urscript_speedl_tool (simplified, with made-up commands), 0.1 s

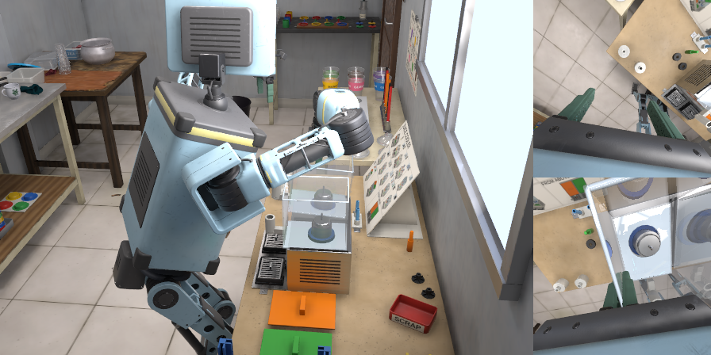R 144 812 1515, -10 100 1, -12 -1 -99, 4. L -28 708 1858, 0 100 0, 35 0 -94, 92. Base. Camera 1109, -2 50 87, 100 3 0

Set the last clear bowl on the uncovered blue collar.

right: speedl(in_tool([-0.020, 0.002, 0.025, 0.02, 0.18, 0.04]), a=5)
right: rq_move(255)
left: speedl(in_tool([0.000, 0.000, 0.000, 0.00, 0.00, 0.00]), a=5)
left: rq_move(42)
set_base([0.000, 0.000, 0.00])
